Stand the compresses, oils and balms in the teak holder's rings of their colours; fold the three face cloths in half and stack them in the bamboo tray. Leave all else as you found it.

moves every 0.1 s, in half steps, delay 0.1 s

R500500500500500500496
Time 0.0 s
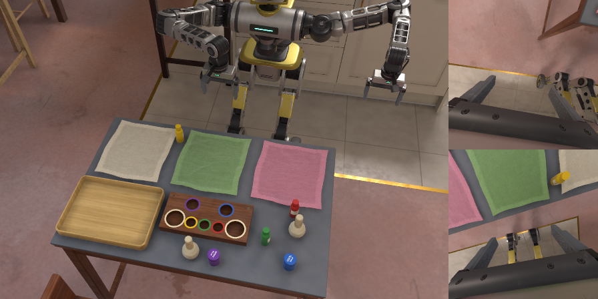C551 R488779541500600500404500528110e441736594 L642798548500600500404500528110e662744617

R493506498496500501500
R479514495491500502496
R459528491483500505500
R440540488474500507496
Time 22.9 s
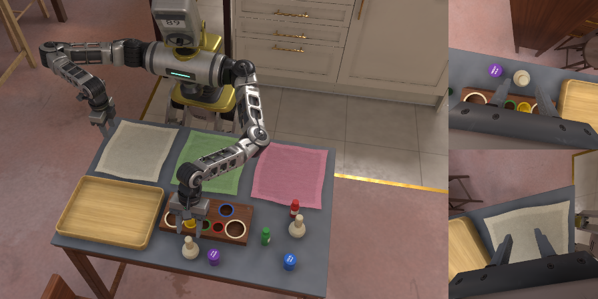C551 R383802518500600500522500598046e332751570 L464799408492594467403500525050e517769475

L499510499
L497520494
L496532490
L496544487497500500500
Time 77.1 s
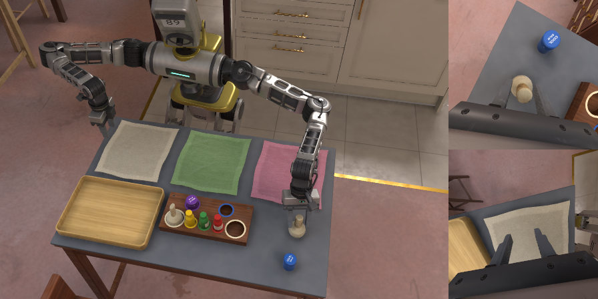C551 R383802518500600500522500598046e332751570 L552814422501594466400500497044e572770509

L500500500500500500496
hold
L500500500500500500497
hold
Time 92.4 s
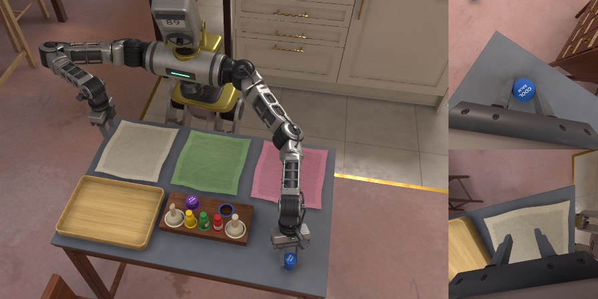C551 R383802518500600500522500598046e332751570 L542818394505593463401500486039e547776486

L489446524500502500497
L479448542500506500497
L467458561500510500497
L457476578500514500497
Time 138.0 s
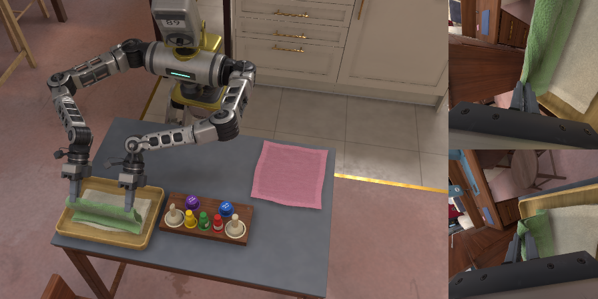C551 R367801441485570431516571569010e343766543 L414801430485570431515571569004e493751478

R505516520 L505516520
R505520523501500501500 L506518524
R505520526 L507520526501500499500
R505520526 L506520524
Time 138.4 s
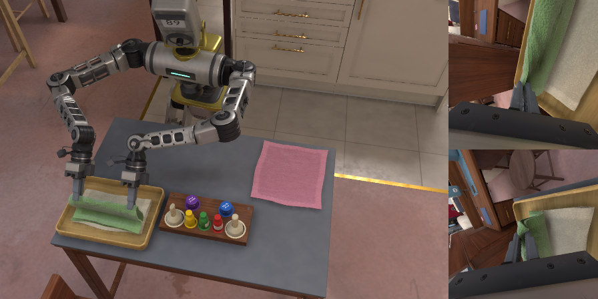C551 R368805446485571431515571569010e341768546 L415805436485571431515570569004e494752477

R505520526 L506520524
R505520526 L506520524
R506520524 L506520524
R505520526 L506520527
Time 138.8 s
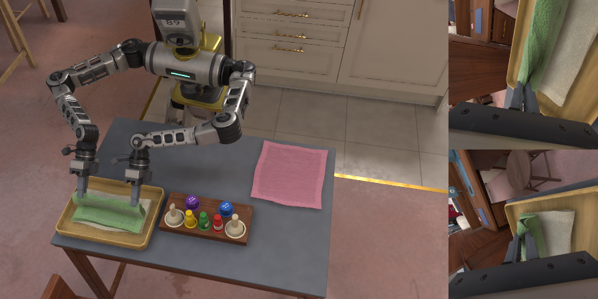C551 R369809451485571431515571569010e339770550 L416809441485571431515570569004e495754477

R505520526 L506522527
R506520524 L506522524
R506522524 L506520524
R505522526 L505520523
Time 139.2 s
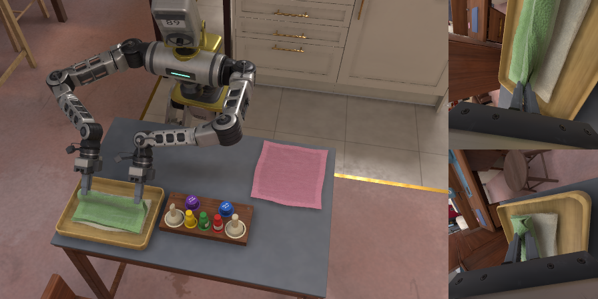C551 R371814456485571431515571569010e338772553 L418814446485571431515570569004e495756476

R505518523e494500514 L505518523
R504516519 L504516519
R504510513 L502512514
R501510510 L501508510
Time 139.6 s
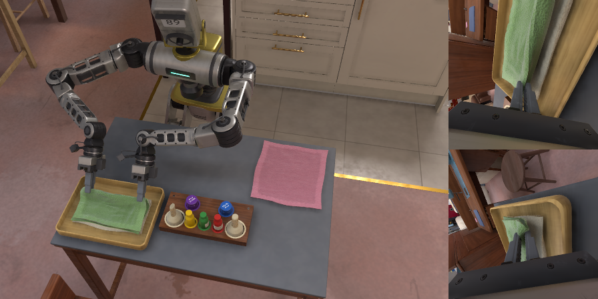C551 R372817461485571431515571569010e337772556 L418817451485571431515570569004e495758476

R500504506
hold
hold
L500500500
R500500500500500500514 L500500500500500500516
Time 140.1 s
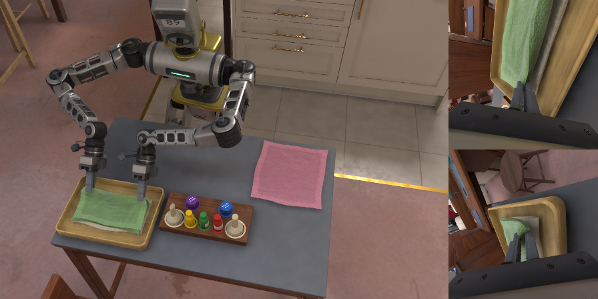C551 R372818461485571431515571569010e336772556 L419817451485571431515570569004e495758476

hold
hold
hold
hold
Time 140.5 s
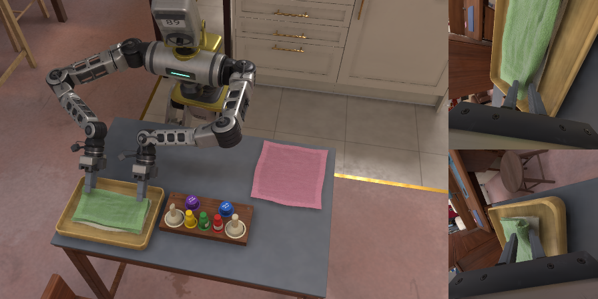C551 R372818461485571431515571569024e336772556 L419817451485571431515570569020e495758476

hold
R501498504 L501498504
R504498510 L502498511
R505494517 L505494520
R506494524 L506492524
R506490530 L507490529
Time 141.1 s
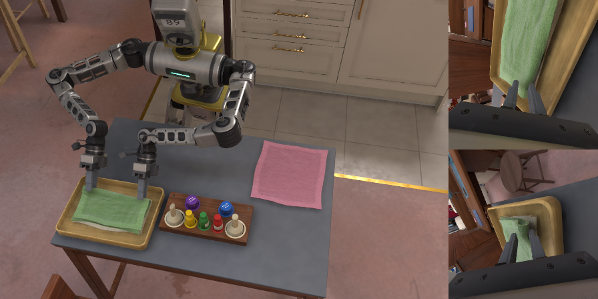C551 R372817464485571431515571569024e335772559 L419817454485571431515570569020e495757476

R506488533 L507488531
R506482530504500499500 L506482530503498500500
R506476527510500499500 L505478528507500499500e501482501
R506472524511500498500 L506474524511500498500e504478502
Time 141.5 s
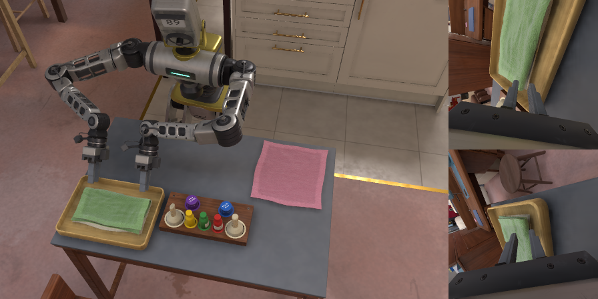C551 R374813471485573433515568571024e334770562 L421813461485573433515569571020e495755477

R506470521511500498500 L506470521513500496500e507478502
R503468521514500498500 L503468521513500496500
R505468520514500498500 L503468521513500496500
R506468521511500498500 L505468520514500498500
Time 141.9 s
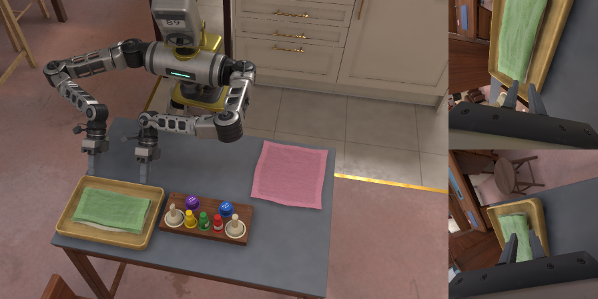C551 R375807475487578439516562577024e334766562 L422807466487578439517562577020e496751477

R506470521511500498500 L505468520513500499500
R502474517510500499500 L505474517509500498500
R502480511507500499500 L502482514506500497500
R503490506504500499500 L500490506504500499500
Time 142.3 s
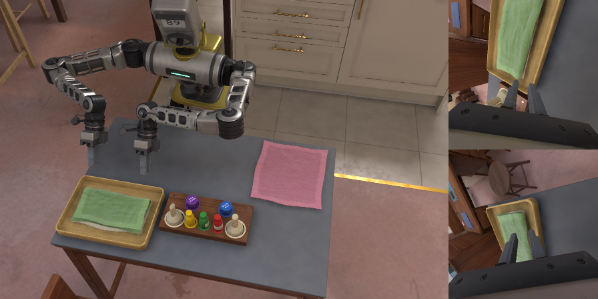C551 R376800480488583446517555581024e334763562 L423800470488583446518555582020e497748477

hold
R500500500
hold
hold
B499500506
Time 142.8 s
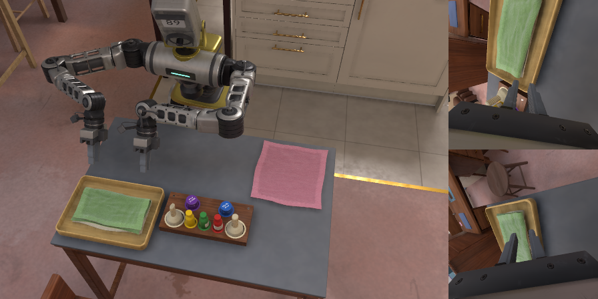C551 R376800480488584447517555582024e334763562 L423800470489584447518554582020e498748477

B499500517
B498500529
R501500499 B496500540
R501500499 L503500500 B495500551
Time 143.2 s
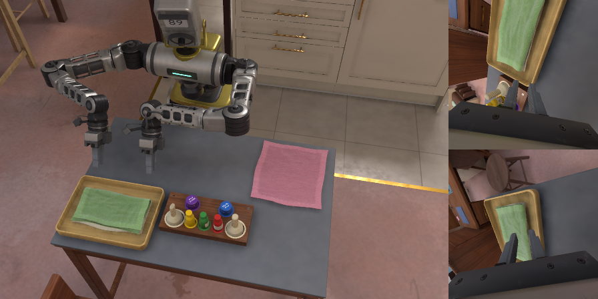C551 R384800474492584446511555583024e336763553 L432800468493584446511554583020e506748481

B495500560
R501500499 B494499567
B493499572
B493500575
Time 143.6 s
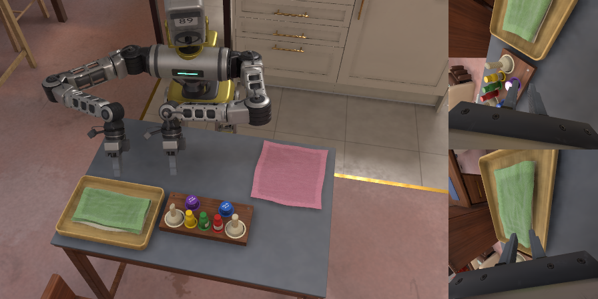C551 R410800463505584446492555583024e344763531 L458800468505584446492554584020e525748495

B494500577
R501500499 L501500499500498500500 B494499578
L500500500 B493499576
B493500572
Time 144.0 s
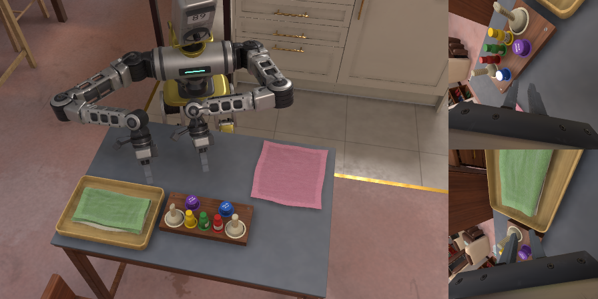C551 R436800457516584448475555580024e359763508 L482800471516584448475554580020e543748514

B494500566
B495500558
B496500549
R499500501 B497500539
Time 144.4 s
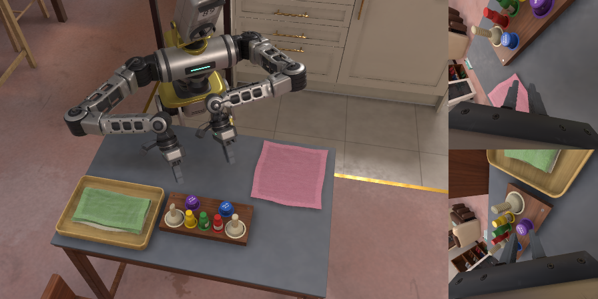C551 R459800457525584451461555574024e374763493 L501800479525584452461554574020e554748532

L497500500 B497500528
R497500500 B498500516
R497500500 L497500500500502500500
L499500499
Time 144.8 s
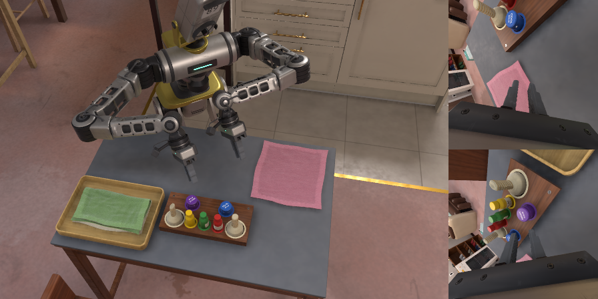C551 R466800458527584453457555572024e379763489 L507800482528584453457554572020e557748538

hold
hold
hold
R508500503503504500528 L511500500503504500532
R519500509507508502500 L524502500506508503500
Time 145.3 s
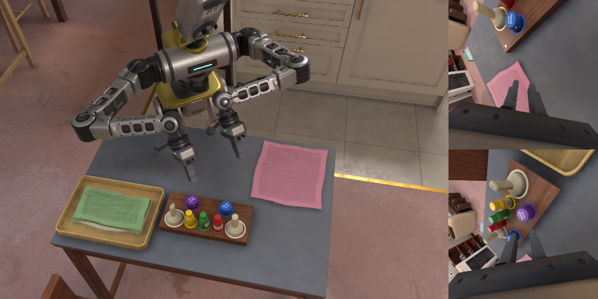C551 R465800458527584453458555572025e380763489 L507800482527584453458554573021e557748539

R535500514508512503500 L541502497510512505500
R545500519513516505500 L555502498514516503500
R556502525518522505500 L568502497517520503500
R564500528518524505500 L577504497518524505500
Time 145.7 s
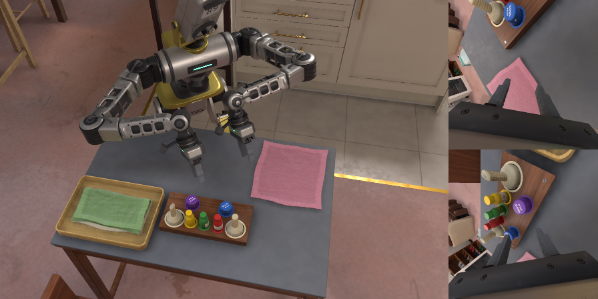C551 R473800461520588457464547581052e393761483 L516800482521588458464547581052e567750546

R568500530518524505500 L581504499520526506500
R568500530520526506500 L581502499520526506500
R568500530521526505500 L582502498518526505500
R570500531521524505500 L582504498518526505500
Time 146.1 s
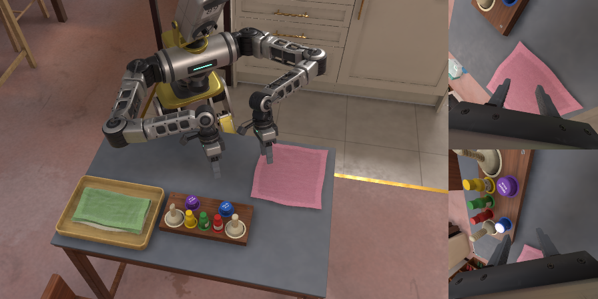C551 R488800468509594468479533592052e415760480 L534801482509594469479533592052e576753555

R568504532520524504500 L581504499520526504500e515504519
R568508532518526505500 L579506500520524504500e509502513
R568518535517524503500 L575516499518524502500e503504503
R568528538514520501500 L572528496515522502500
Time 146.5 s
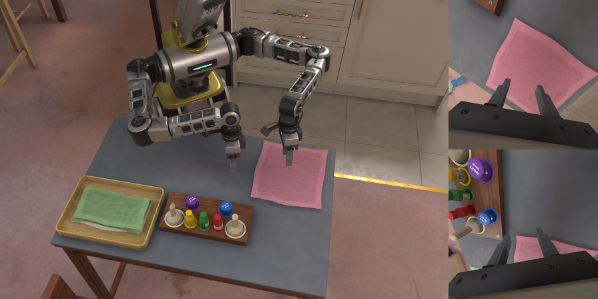C551 R503801475501598482497518598052e434760482 L551802481501598482496519598052e578754558

R569536539513520499500 L567534493513520499500
R569542539514520498500 L563540494513520496500
R566550539514518498500 L560546494513520496500
R560554535511518498500 L554550494513520499500
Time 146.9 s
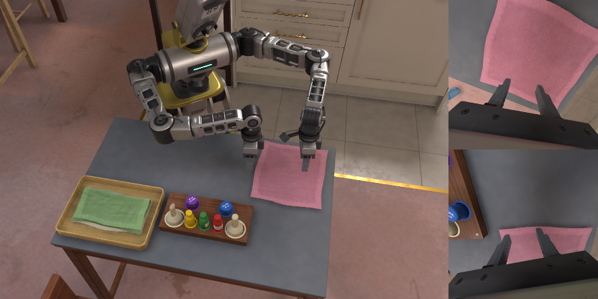C551 R520811485499600494513506599052e449765488 L567811480499600493513507599052e576758555

R546554529509514498500 L543552496510516499500
R533552521506510497500 L531552498506510497500
R521542514504506499500 L520542498503506497500
R512530508 L510530499
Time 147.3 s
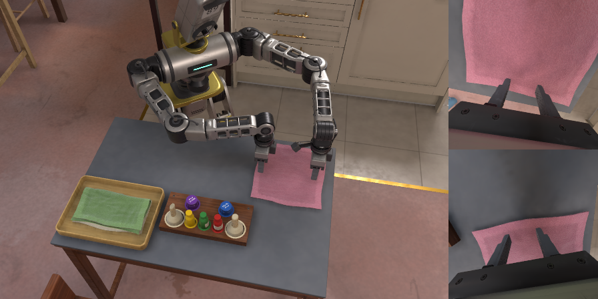C551 R527821489499600499521501598052e456771492 L574821479500600499521501598052e574763552

R506514503501502499500 L504516499501502499500
L503504500
R499500499
hold
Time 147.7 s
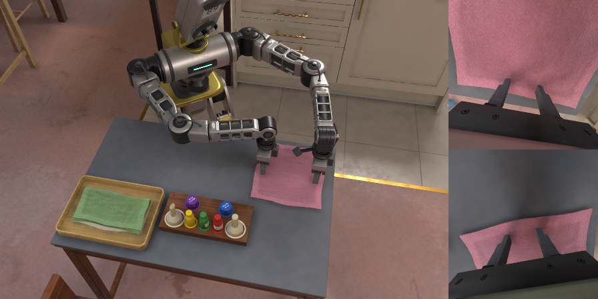C551 R528824490500600500523500597052e456772493 L575824479500600500522500597052e574764551

hold
hold
R500504500500498500500 L500502500
R501512501 L499506499501498501500
R501516501 L499510499
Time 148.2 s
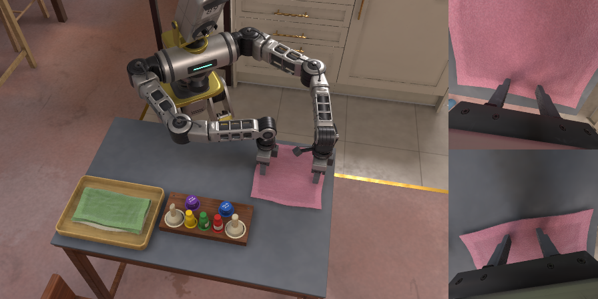C551 R528825490500600500522500598052e456772493 L575825479500600500522500598052e573765551

R501518501 L499510499
R500516500 L499508499
R500514500 L500508500
R500512500 L501508499
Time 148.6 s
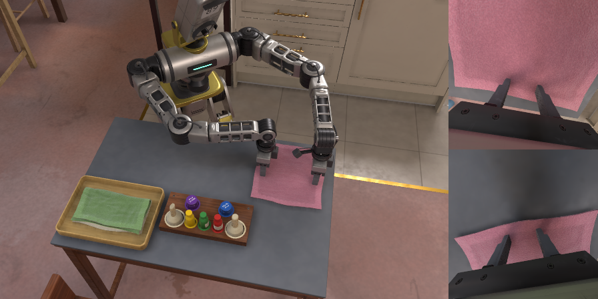C551 R528827490500600500522500598052e456773493 L575826479500600500521500598052e573766551

R500510500 L501506499
R500508500 L501506499
hold
R500506500
L501506499
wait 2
R500508500500500500494 L501506499500500500494
hold
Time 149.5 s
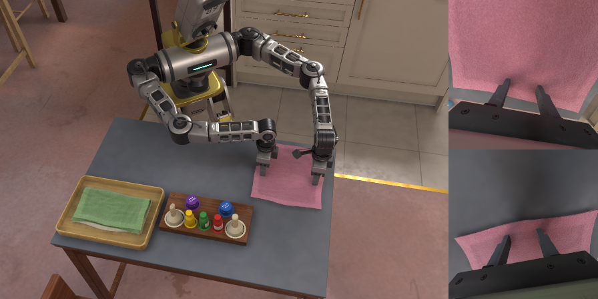C551 R528827490500600500522500598049e456773493 L575827479500600500521500598048e573766551

R500506500500500500494 L501506499500500500494
hold
R500508497501500501494 L501506501500500500494
hold
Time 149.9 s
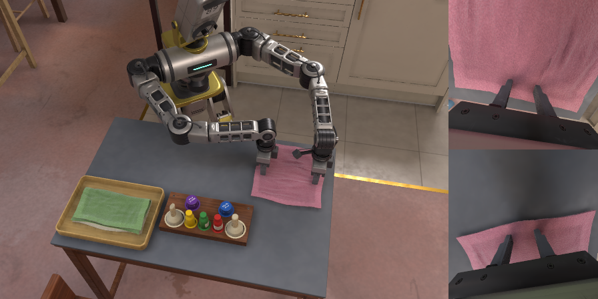C551 R528827490501600500521500598038e456773493 L575827479499600500521500598038e573766551

R499506499500500500494 L500506500500500500494
hold
R499508499500500500494 L500506500500500500494
hold
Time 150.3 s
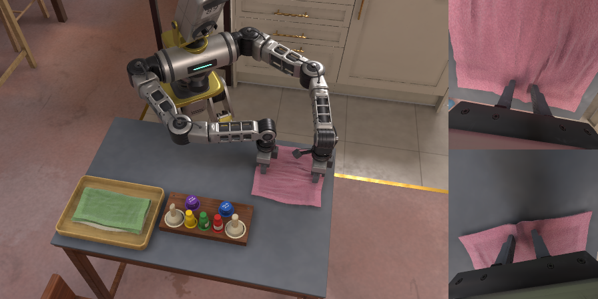C551 R528827490501600500521500598028e456773493 L575827479500600500521500598027e573766551

R499506499501500501494 L501506499500500500494
hold
R499508499499500501494 L501506501500500500494
hold
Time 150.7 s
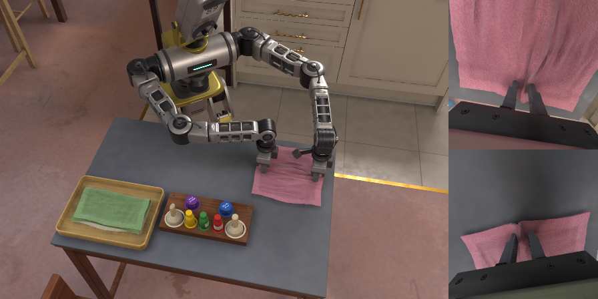C551 R528827490501600500521500598018e456773493 L575827479500600500521500598017e573766551

R500508500500500500494 L501506499503500500494
hold
R500508500501500501496 L500506500500500500496
hold
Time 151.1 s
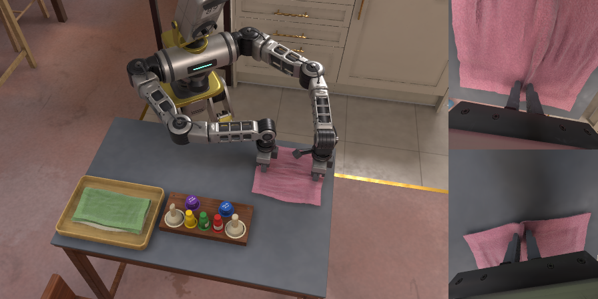C551 R528827490501600500521500598010e456773493 L575827479500600500521500598011e573766551

R499508501501500501497 L500508500500500500497
hold
R499508501501500501497 L501508501501502501497
hold
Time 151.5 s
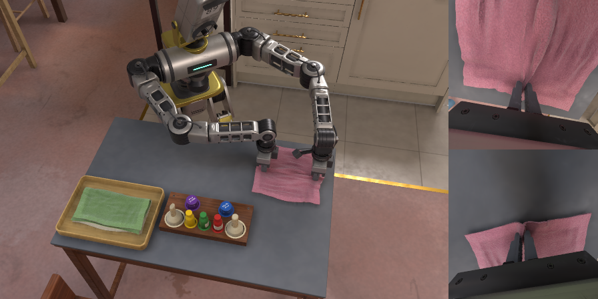C551 R528827490501600500521500598005e456773493 L575826479500600499521501598006e573766551

L501510501501500499500
hold
hold
R497502503501500501504 L501504504
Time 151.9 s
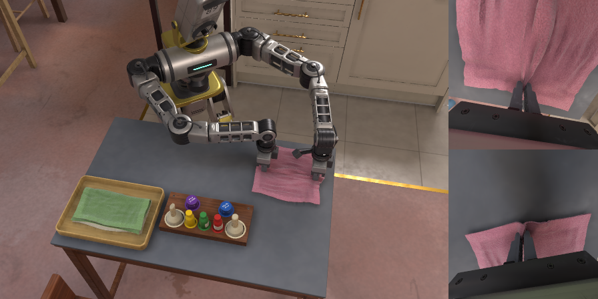C551 R528827490501600500521500598005e456773493 L575826479500600499521501598006e573766551

R497494503 L501496504
R499482501 L501484501
R499468501 L501470501
R499456501500502500500 L501456499
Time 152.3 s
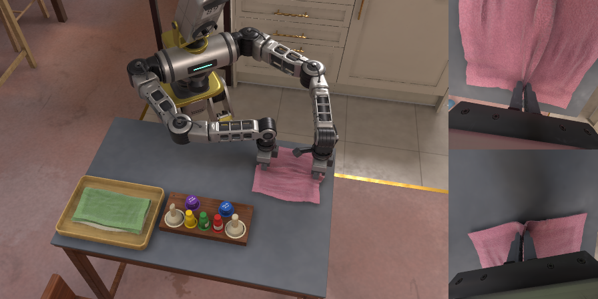C551 R528823490500600500521500598005e456771493 L575823479500600500522500598005e573764551

R499450501 L503450500
R499446499 L500446500500502500500
R499444501500502503500 L501444501
R499444501 L500442500
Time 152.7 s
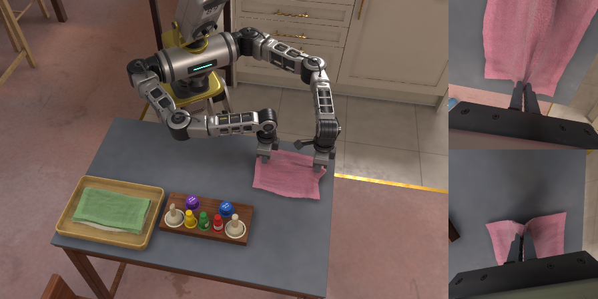C551 R528811490500600500523500597005e457765493 L575812479500600500522500597005e573759551

R497444500 L500444500501500499500
R494444500 L497444500e492466497
R493444501 L496444501
R490444501 L493444504
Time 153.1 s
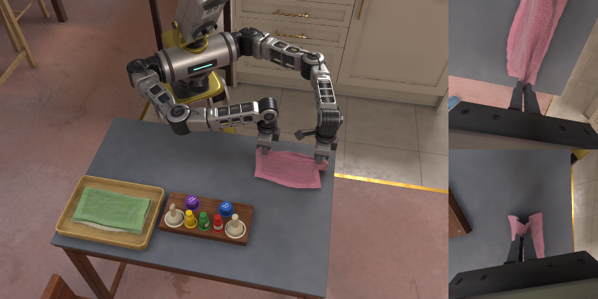C551 R527799490500600500523500597005e457758493 L574799479500600501522499597005e572753550

R489446500500498500500e494456500 L490446504
R483450499e483452497 L486450505500498500500
R479456501e479456495 L481456506
R469468499499494501500e471470489 L473468509499494501500
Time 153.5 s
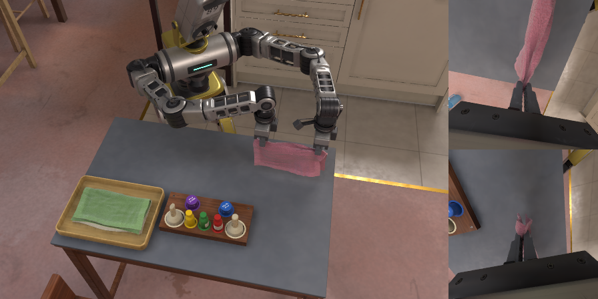C551 R524788490500600500522500598005e454749492 L571788480500600501521499598005e571748551

R459476494497488503500e462472486 L464476511497488500500
R452484492496486501500e453474481 L456484514497486500500
R448490494496486501500e448482480 L450490516496486501500
R445492494496484501500 L447494516496484501500
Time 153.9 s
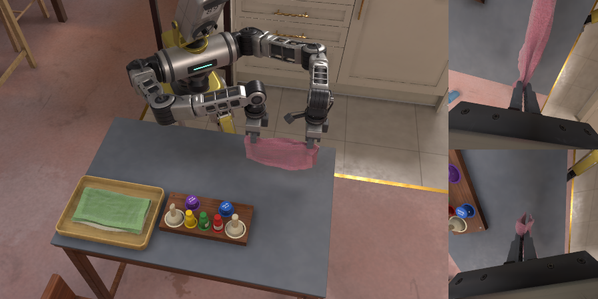C551 R513784489500600496511504599005e444744488 L560784484500600497511503599005e573746554

R444494492497484503500 L447494516496484501500
R442494491497486503500e444488487 L444494516496484501500
R442494491496486501500e442478491 L444496516496484501500
R445494491497484500500e442484491 L446496515497484500500
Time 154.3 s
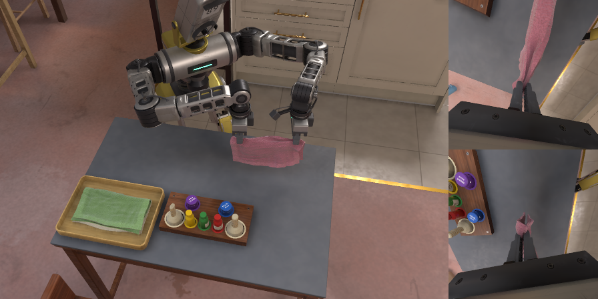C551 R501782487500600493500507600005e432741485 L549783487500600494500506600005e574746555

R445496488497482500500 L444496513496482498500
R447498484497482500500 L444498513496482498500
R450498484496484501500 L444500513497482500500
R450498484496484501500 L444500511496482501500
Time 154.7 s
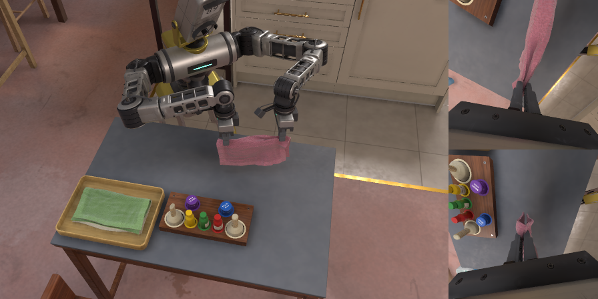C551 R491782484501600491488509599005e420741483 L538782489502600492488508599005e573744554

R448498482496482501500 L443500509496482501500e488484492
R448498482496482498500 L443498509496482498500e483484488
R451498483496482498500 L443498512496482498500e482486487
R451498483497484500500 L444498511497482500500
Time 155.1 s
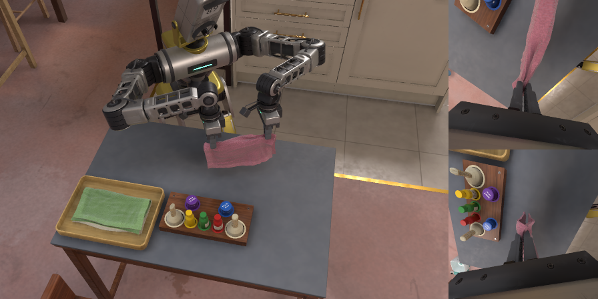C551 R480782480503599488476512596005e408743483 L526782492504599488475512596005e570741552

R451498483496484501500 L444500511497484500500
R452498484497484500500 L444500511497484500500
R454500485497484500500 L444498511497484500500
R455500487497484500500 L446498509497484500500
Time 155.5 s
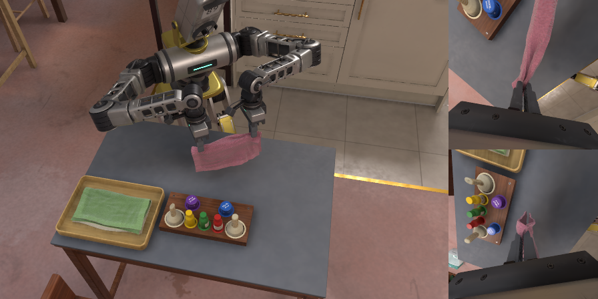C551 R470781477505599486464514592005e397745484 L514782494505599487464514592005e565739548

R457500486497484500500 L449500509499484499500
R461500487499486499500 L453500508499486499500
R466500490499488499500 L460500507499488499500
R473500492499490501500 L467500506497490500500
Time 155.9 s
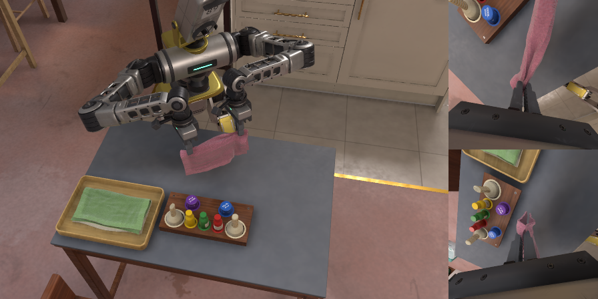C551 R461781474508599486455516588005e388748487 L504781495508599486454516588005e558737544

R479498492499492501500 L474500505
R485498495 L481500504500496500500
R489500497499496499500 L487500504500496500500
hold
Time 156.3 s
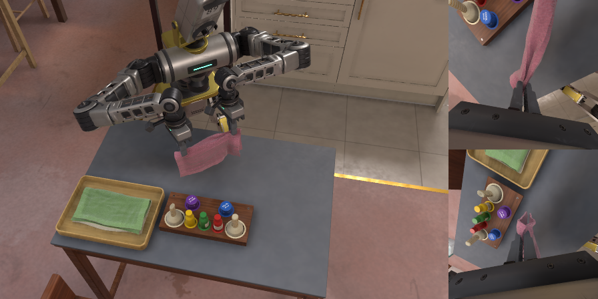C551 R457781473508599485451517586005e385749488 L499782496508599486451517586005e555736542

L500500500
hold
hold
hold
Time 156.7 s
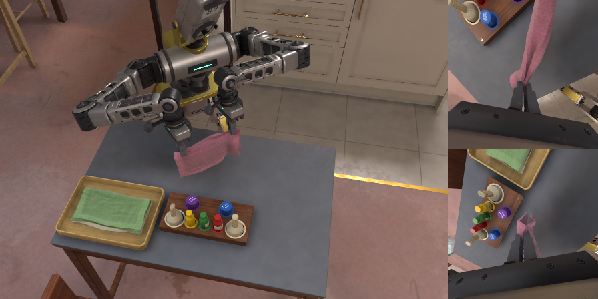C551 R457781473508599485451517585005e384749488 L499781496508599486451517586005e555736542

L500500500
hold
hold
hold
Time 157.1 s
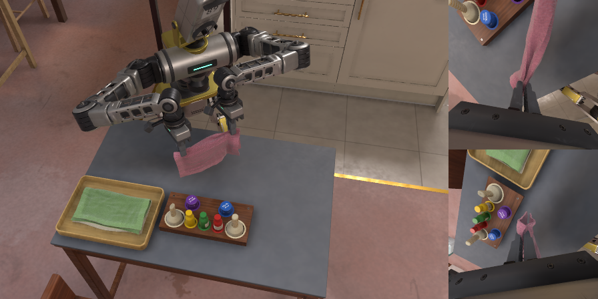C551 R457781473508599485451517585005e384749488 L499782496508599486451517586005e555736542

hold
hold
hold
L500500500500498500500
